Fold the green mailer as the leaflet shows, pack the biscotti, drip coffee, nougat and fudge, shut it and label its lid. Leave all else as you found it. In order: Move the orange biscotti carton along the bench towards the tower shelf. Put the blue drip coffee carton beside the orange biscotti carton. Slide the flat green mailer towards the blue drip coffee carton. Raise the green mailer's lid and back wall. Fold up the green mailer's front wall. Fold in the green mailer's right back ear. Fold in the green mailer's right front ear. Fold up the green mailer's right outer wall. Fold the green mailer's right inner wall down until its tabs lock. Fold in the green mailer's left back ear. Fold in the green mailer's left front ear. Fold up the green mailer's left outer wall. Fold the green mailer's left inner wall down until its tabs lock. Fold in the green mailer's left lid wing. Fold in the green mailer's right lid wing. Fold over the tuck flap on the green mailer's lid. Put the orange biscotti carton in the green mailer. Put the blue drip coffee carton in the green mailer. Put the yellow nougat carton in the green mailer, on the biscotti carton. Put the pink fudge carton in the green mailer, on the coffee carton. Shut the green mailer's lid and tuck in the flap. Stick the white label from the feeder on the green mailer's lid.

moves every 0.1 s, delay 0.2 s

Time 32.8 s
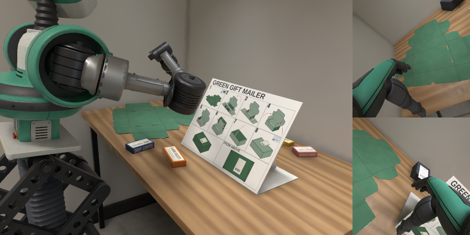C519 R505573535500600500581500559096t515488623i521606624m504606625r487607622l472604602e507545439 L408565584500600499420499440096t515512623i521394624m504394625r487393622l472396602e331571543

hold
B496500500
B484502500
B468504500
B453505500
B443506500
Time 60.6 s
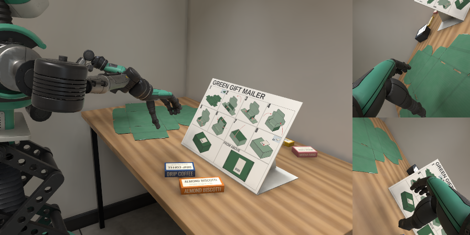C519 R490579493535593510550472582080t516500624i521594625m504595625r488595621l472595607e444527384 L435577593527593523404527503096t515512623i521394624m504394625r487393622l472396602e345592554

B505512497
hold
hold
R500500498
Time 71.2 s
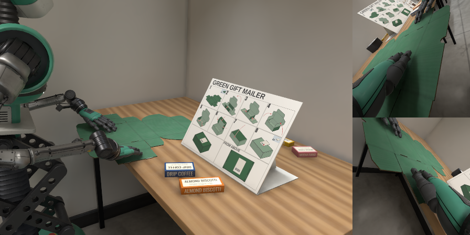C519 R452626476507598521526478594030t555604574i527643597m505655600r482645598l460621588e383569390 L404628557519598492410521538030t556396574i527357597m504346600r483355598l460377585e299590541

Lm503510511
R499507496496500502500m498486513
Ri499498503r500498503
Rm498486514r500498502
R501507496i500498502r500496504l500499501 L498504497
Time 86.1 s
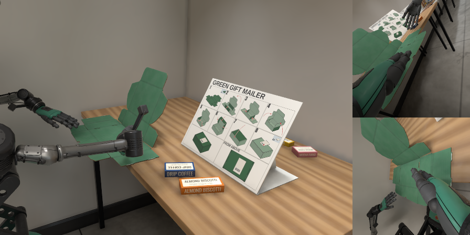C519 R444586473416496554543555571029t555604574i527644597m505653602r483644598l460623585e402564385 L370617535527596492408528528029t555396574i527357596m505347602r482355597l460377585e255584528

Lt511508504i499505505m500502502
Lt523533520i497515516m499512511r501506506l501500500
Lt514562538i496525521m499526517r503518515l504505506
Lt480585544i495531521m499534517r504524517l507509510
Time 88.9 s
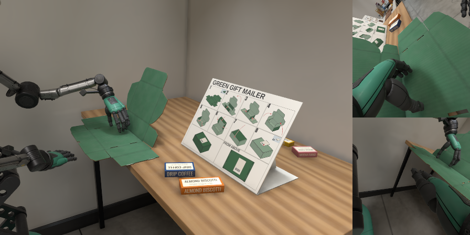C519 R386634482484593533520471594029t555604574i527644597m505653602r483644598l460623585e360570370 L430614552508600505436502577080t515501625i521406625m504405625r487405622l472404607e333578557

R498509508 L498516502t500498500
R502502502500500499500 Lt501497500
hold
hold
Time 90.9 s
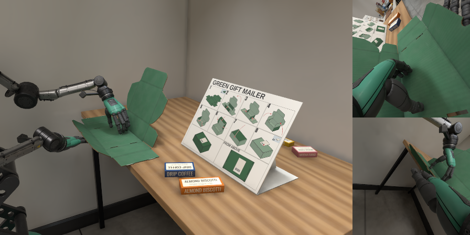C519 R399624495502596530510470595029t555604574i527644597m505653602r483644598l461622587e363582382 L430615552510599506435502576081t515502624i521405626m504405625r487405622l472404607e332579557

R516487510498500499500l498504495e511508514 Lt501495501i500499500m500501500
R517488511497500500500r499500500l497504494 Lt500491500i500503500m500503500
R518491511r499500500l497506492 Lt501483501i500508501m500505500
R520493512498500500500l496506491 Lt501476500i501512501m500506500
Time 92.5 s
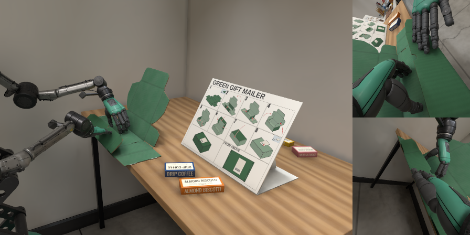C519 R419620506504598520508479598030t555604574i527644597m506654601r489648594l460624584e379588399 L430615552510599506435502576080t513502624i518407625m504407626r487405622l472404607e332579557

R504511502r489497504
R504511502m497499501r488497504l499499500
Rr488496505l499499501
R501506501m497498501r487497503l499499500 Lt502498501
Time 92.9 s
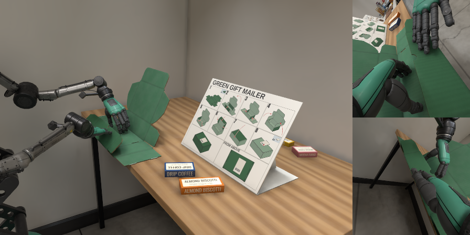C519 R419620506505598522508478597030t555604574i527644597m506654601r488648594l460624584e379588399 L430615552510599506435502576080t513502624i519406625m504407626r487405622l472404607e332579557

R496497497495502504500m497500500r486497503l500499499
R490491494497502504500m498500499r486496503l500501497
R484489490499502503500m500502497r488496502 Lt502498500
R479493487500501502500m501503496r492497502l500502497e483496484 Lt501497500
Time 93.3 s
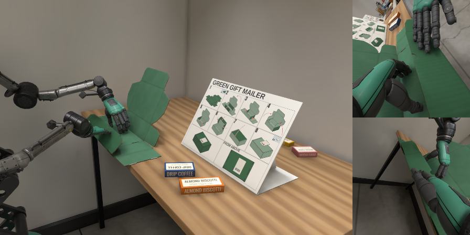C519 R417619505504598521508479597029t555604574i527644597m503652605r483647596l460622587e379588398 L431615552510599506435502576080t513502624i519406625m504407626r487405622l472404607e332579557

R477500485501501502500m502504496r497497503l500502497e478495481 Lt501495501i501501501
R478502484501501502500r500497503 Lt501496501
R482500480500502501500r502499502 Lt501497501
R496489473498503501500m500501498r503501500 Li501501500
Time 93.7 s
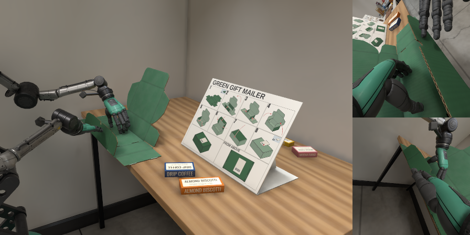C519 R410615500503597523509477597029t555604574i527644597m503652604r472644598l460622587e373586391 L431615552510599506435502576080t514502624i520406625m504407626r487405622l472404607e332578557

R513474467494506502500m500499500r507502498 Lt501493501i501502500m500501500
R530464465490508503500r508502498 Lt501491501i501503500
R540463468486511505500r504502498
R550468475482513507500r503503496 Lt502492501
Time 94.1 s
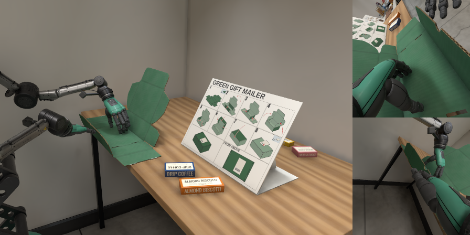C519 R407610489503598521514479597030t555604574i527644597m504654601r476643600l461622587e369580381 L431615552510599506435502576080t514502624i519407625m504407626r487405622l472404607e332579557

R558474482479516509500e561493525 Lt502494501i502502501
R564478486477518510500e565490535 Lt502495501m500499500
R565480488476518511500e563485541 Lt502496501i502501501
R565479488476518510500 Lt501496500i501501500
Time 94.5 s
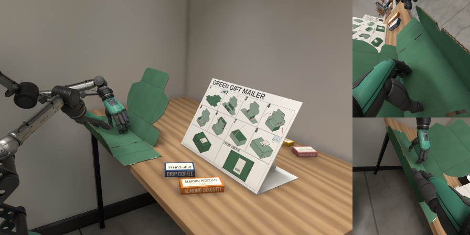C519 R425597478496600499531502595029t555604574i527644597m504653602r482643601l461622587e386576384 L431615552510599506435501576080t514501624i519406625m504407626r487405622l472404607e332579557

R564479488477518510500e554468540 L498516501t501493501i501502500m500501500
R551483491482514508500e541466527 Lt501490501i501504501m500502500
R529491495490507503500 Lt501491501i501503501m500501500
R509498499497502500500 Lt501493501
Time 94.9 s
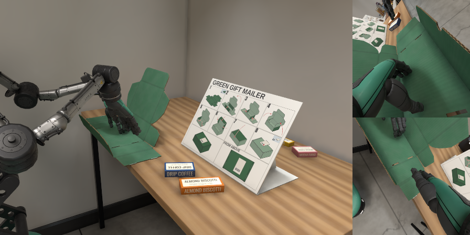C519 R446590472480594473549534581029t555604574i527644597m504653602r483642601l461622587e410567401 L431615552510599506435502576080t514502624i520406625m504406626r487405622l472404607e332579557

Lt501494501i501502500m500499500
Lt501496501i501501500
hold
Lt501496500
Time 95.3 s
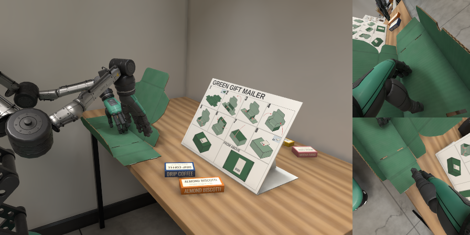C519 R456586470472589464554546570029t555604574i527644597m504653602r483642601l461622587e415562405 L431615552510599506435502576079t514502624i520406626m504408626r487405622l472404607e332578557

R502502503
R503502504 Lt501494501
R503502503 Lt501495501
hold
Lt501496501m500499500
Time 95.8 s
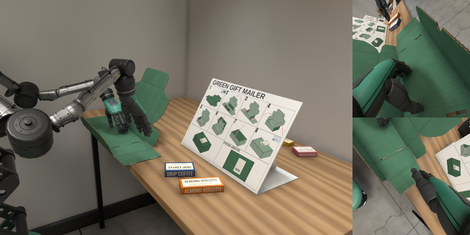C519 R456586470472589464554545570029t555604574i527644597m504653602r483642601l461622587e415562405 L431615552510599506435502576080t514502624i519407625m504407626r487405622l472404607e332578557

Lt501497501
Rr500501499l499501498 Li501500500
Rt504497502i499498503m500500501
Rt520478514i498489512m500493508r500497503l500501499
Rt520449532i496476521m500479517r502489509l502499502
Rt496422545i495468523m500465520r503476516l506492508
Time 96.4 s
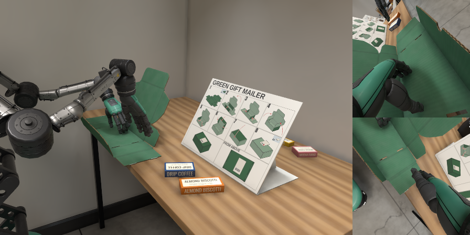C519 R456586470472589464554545570029t556604574i527644597m504653602r483642601l460622587e415562405 L431615552510599506435502576081t514502624i519407625m504406626r487405622l472404607e332578557

Rt452410537i496477514m500463515r504472514l509487512
Rt446435520i498486507m500475507r503478509l509486512
Rt457460502m500488502r502489503l506491507
Rl503495504
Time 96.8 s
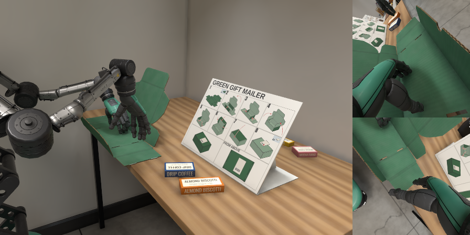C519 R456586470472589464554545570072t560528621i522611622m504619623r486618618l466614595e415562405 L431615552510599506435502576081t514502624i519407625m504406626r487405622l472404607e333578557

Rt491492498
Lt501495501
Lt501493501i501502501m500501500
R506503505502501500500t499503501i500492501m500496500r500496500l500498501
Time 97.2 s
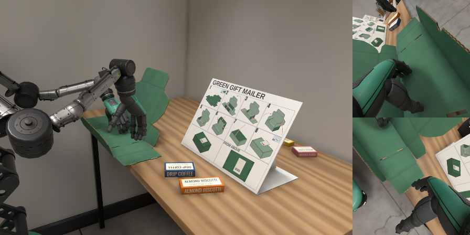C519 R456586470472589464554545570096t518489624i521606624m504607625r488607621l472605602e415562405 L431615552510599506435502576081t514502624i519407625m504406626r487405622l472404607e333578557

R519511519511507499500t500509501i500491501m500490500r500490500l500494504 Lt501492501
R533520534521514498500t500511501i500492501m500488500r500489500l500492504 Lt502491501i501503501m500501500
R540526542526518498500t500506500i500495500m500495500r500494500 Lt502490501i501504501
R541527543527518498500t500501500i500498500r500497500 Lt502489501
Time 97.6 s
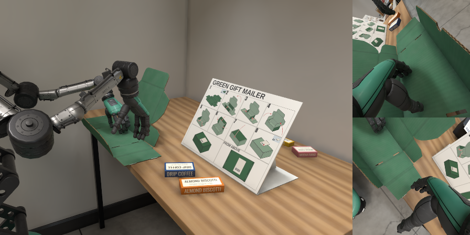C519 R459588473472591470557541571095t515491624i521599625m504602625r488603621l472602603e415563406 L431615552510599506435502576080t514502624i519406626m504407626r487405622l472404607e332578557

R540528543527518497500t500508501i500494500m500498500 Lm500501500
R538529542526518497500t500502500i500499500 Li501505500
R526532542520514497500
R510533541513509498500i500502500
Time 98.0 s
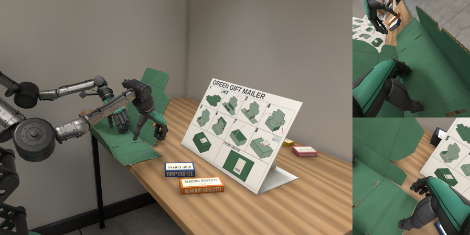C519 R476599494472594517576512564078t515501625i521592625m505596625r488595621l473593608e412570414 L431615552510599506435502576079t514501624i519406626m504408626r487405622l472404607e332578557

R490526537506505498500 Lt501491501i501503501
R475517528 Lt501493501m500499500
R466509511 Lt501495501i501502501
R464504496 Li501501500
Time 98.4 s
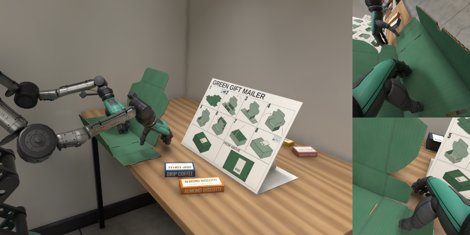C519 R479609508476591534583501556079t515500624i521594625m505594625r488595621l473593608e408577423 L431615552509599506435502576079t514502624i520406625m504408626r487405622l472404607e332578557

R464502494 Li501502500
R464503503 Lt501491501i501503500
R468503518 Lt501490501m500501500
R473502529
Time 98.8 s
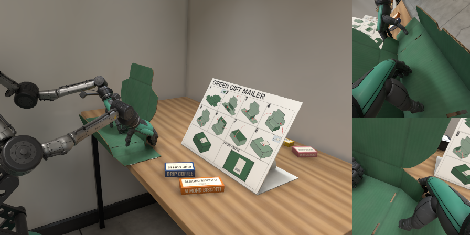C519 R462610509477591535584500555080t515499624i521595625m505594625r488595621l473593608e400582416 L431615552510599506435502576080t514502624i519407625m504407626r487405622l472404607e333578557

R479501535i502498501 Lt502491501
R483501537 Lt502493501i502502501m500499500
R490501536 Lt502494501
R496501528 Lt501495500i501501500
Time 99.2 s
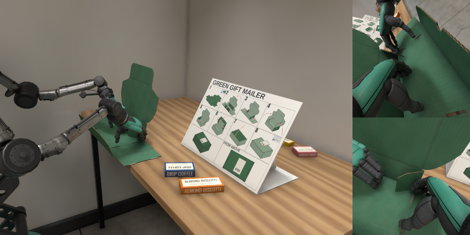C519 R452610517477591535584500555079t515499624i519594625m505594625r488595621l473593608e396585419 L431615552510599506435502576079t514502624i519406625m504408626r487405622l472404607e332578557

R505501502m500501500 Lt501496500
R515502475 Lt501494501i501502501
R525502455i499501499 Lt501495501i501502501
R528501448 Lt501496501
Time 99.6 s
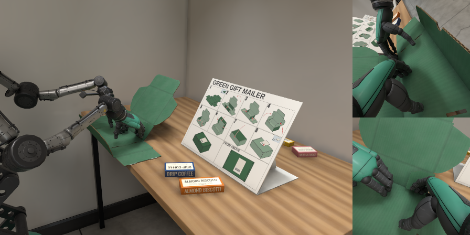C519 R450610525477591535583500555079t515499624i522593626m504594625r488595621l473593608e397586426 L431615552509599506435502576080t514502624i520406625m504407626r487405622l472404607e332578557

R521501443 Li501501500m500499500
R508502442500500501500 Lt501497501
R487501444
R470500454
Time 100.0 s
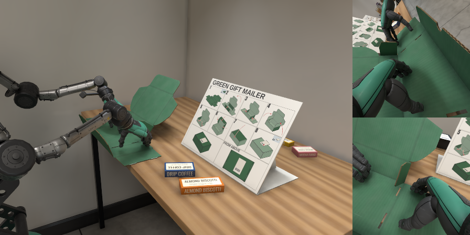C519 R459610507477591535583500555080t515499624i521594625m504594625r488595621l473593608e397583412 L431615552510599506435502576080t514502624i520407626m504407626r487405622l472404607e332578557

R464500484 Lt501494501
R471501513 Lt501491501i501502501m500501500
R493502532 Lt502489501i502503501m500502500
R514501535
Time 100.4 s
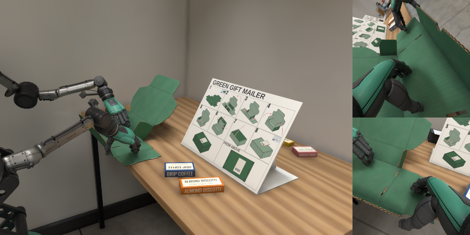C519 R448610490477591535583500555080t515499624i521594625m504594625r488595621l473593608e388581394 L431615552510599506435502576080t513502624i519407625m504406626r487405622l472404607e332578557

R523501536 Li502505500
R519501537 Li501504500
R504501539 Lt501492501
R490501539t501502501 Lt501493501i501502501m500499500
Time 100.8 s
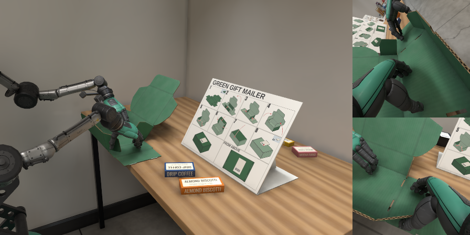C519 R451610501476591535583500555080t515499624i521594625m504594625r488595621l473593608e392584404 L431615552510599506435502576079t514501624i520406626m504408626r487405622l472404607e332578557

R481502537 Lt501495501
R477502533 Li501501501
R475501528t503502501 Lt501496500i501501500m500499500
R478501519t503500500 Lt501494501i501501500
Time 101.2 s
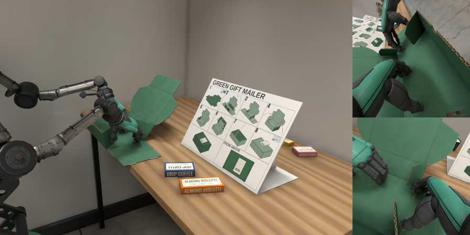C519 R447610518476591535583501556080t513499624i520594625m504594625r488595621l473593608e395586416 L431615552510599506435502576080t514502624i520407626m504407626r487405622l472404607e332578557

R496502501t503499500i501500501 Lt501492501i501503500m500501500
R516502483500500500500 Lt501493501i501502501m500501500
R529502469 Lt501494501m500500499
R532502462t500498499 Lt501496501i501501501m500499500
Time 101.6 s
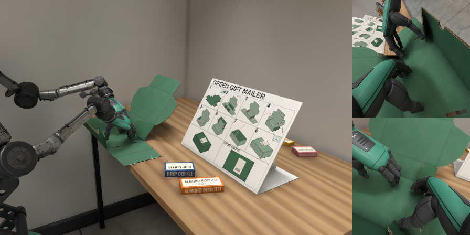C519 R440610523476591535583500556078t516501625i521594625m504594625r488595621l473593608e392588420 L431615552510599506435502576080t514502624i520406625m504407626r487405622l472404607e333578557

R533502457i500500499 Li501501500
R531501458t499502500i499500500m500499500
R520501473t498500500m500501500 Lt502492501i501503500m500501500
R508501490 Lt502489501i501504501m500502500
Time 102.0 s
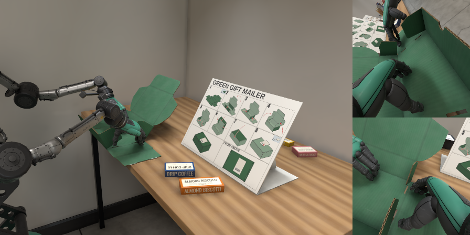C519 R452610508476591535583500555079t517499624i521594626m504594625r488595621l473593608e395585411 L431615552510599506435502576080t514502624i519407626m504407625r487405622l472404607e332578557

hold
Rt500499500 Lt502490501
Lt501493501i501503500m500499500
Rm500499500 Lt501494501
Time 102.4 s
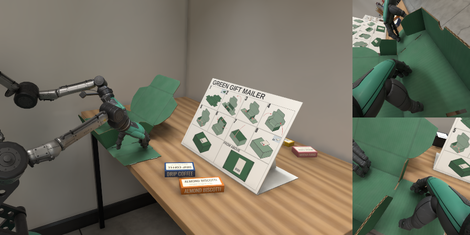C519 R457610501477591535583500555080t515500624i520594626m504595625r488595621l473593608e395583406 L431615552510599506435502576079t514501624i519406626m504408625r487405622l472404607e332578557

Re507493493 Lt501495501i501502500
Re514484485 Lm500499500
Re519477481 Lt501496501i502501501
R502502500e519475482
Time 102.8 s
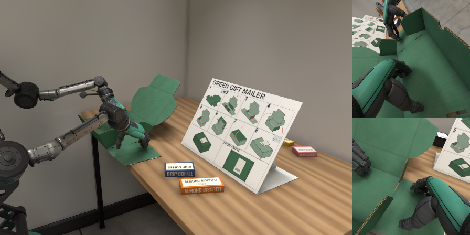C519 R457610501477591535583500555080t515499624i520594626m504594625r488595621l473593608e396582406 L431615552510599506435502576080t514502624i519407625m504407625r487405622l472404607e332578557

Re518475484 Lt501494501
R500504497501501497500t500496500i501505499m500505500r499504500l499506497e510478481 Lt501490501i501503500m500501500
R491508491506502486500t500490499i501509499m500510500r500507500l499509496e489488469 Lt502485501i501506500m500502500
R480511484510503475500t500490499i500510499m500511500r500511500l500508496e465501460 Lt502483501m500503500
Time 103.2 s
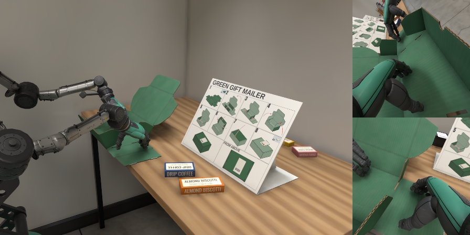C519 R457610501477591535583500556080t515499624i520594626m504594625r488595621l473593608e404573399 L431615552510599506435502576080t514502625i520407626m504407625r487405622l472404607e332579557

R472512483512502470500t500493499i500506499l500507496e444516464 Lt501485501m500502500
R470516483512501469500i500503499l500505497e425531478 Lt501489501i501505501m500500499
R469526482512502469500t497489497m500501500l499503499 Lt502492501i501504501m500498500
R471535480512503469500t498479494l499502499 Lt502494501i501503501
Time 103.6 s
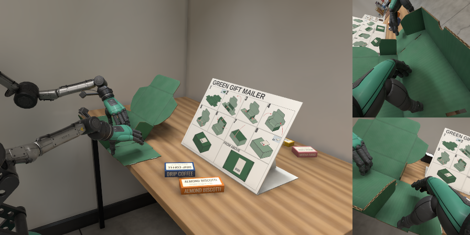C519 R451609496508587549578464550088t517501626i521604625m504606625r488607621l473602603e394571385 L430615552509599506435501576078t513501625i519406625m504409625r487405622l472404607e333578557

R505502503499500502500t498469494i500499501m500497500r500496500l500498502e504498500 L503503502500500501500t502495500i502502500
R514498509495500512500t497454491e539485495
R516498507t499447488e536485495
Rt500480493e501500500
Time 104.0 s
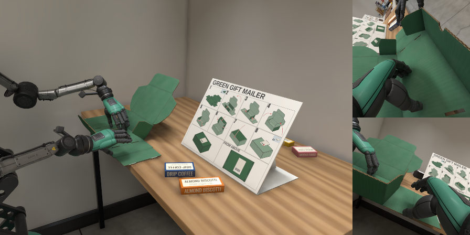C519 R445608493525578557568444546080t515509627i521603625m504604625r488605621l472602603e369581382 L430615552509599507435501576075t514497625i520406625m504407625r487405622l472404607e333578557

R499498499500500499500t501506502
R498499498t501511505i500504499m500503500r500504500l500502499 Lt500499501
R489501493500500499500t500507503 L500505500500500500500t502501501i500500501m500499500
R477503485502501497500l500502499 L500507500t502502500i500499500e497498503
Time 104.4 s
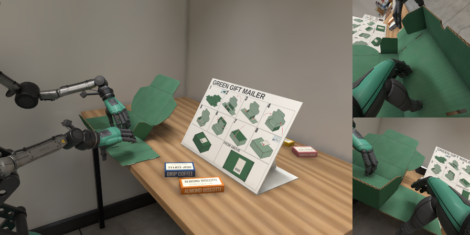C519 R446609493522580555571448547096t515483621i521602625m504603625r488603621l472602603e378577381 L431615552509599506435501576074t513496624i521408625m504407625r487405622l472404607e333578557

R472508483505502488500 L499510500499500500500e496498505
R475515483509503478500 L498512501e497498505
R480521485510504472500 L498514501t501501500e497501502
R482524486510504471500e417521560 L499515502
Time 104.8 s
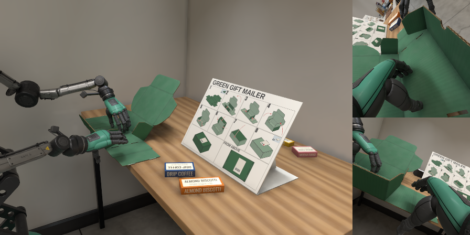C519 R438610488532575559566438543096t515488623i521606624m504606625r488607621l472605602e365578379 L431615552510599506435502576077t514499624i521408625m504407625r487405622l472404607e332577558

R483528489510504471500e447515558 L499516502
R485532490511503472500e479512543
R489536493508503478500e505512525
R495540495505502486500e521512511
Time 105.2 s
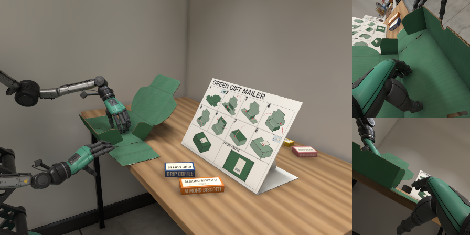C519 R431619481560546565537412529096t515488623i521606624m504606625r488607621l472604602e332587398 L431615552510599506435502576077t513499624i521408625m504407625r487405622l472404607e333577559

R501541499502501494500e529511505
R505539502e531510503
R514529508e530509507
R522518513
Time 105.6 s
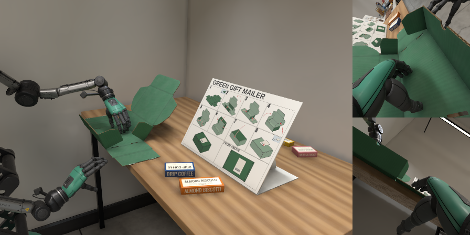C519 R429633479569530566521404521096t515488623i521606624m504606625r488607621l472604602e337592406 L432615552510599506435502576077t513499624i521408625m504407625r487405622l472404607e333577559

R529506517
R528500517
R520491513
R509482506499499501500
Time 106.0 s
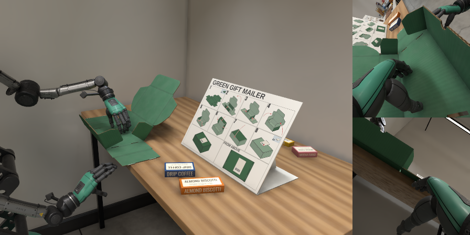C519 R438639484569530566521404521096t515488623i521606624m504606625r488607621l472604602e348595410 L432615552510599506435502576077t513500624i521408625m504407625r487405622l472404607e333577559

R501477501497498503500
R499476499495496504500
R499475499494494506500
R499475500493493506500m500502499
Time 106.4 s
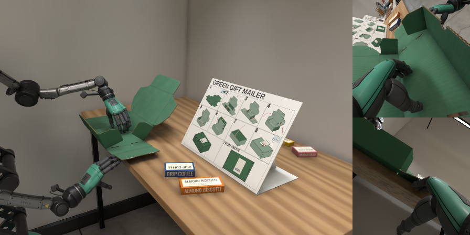C519 R441632486566533567523406524096t515488623i521606624m504605626r488607621l472604602e349595409 L432615552510599506435502576077t513500624i521408625m504407625r487405622l472404607e333577559

R498475503493493507500
R496476506492493507500m499504499
R495478509491492507500
R494479511491492507500
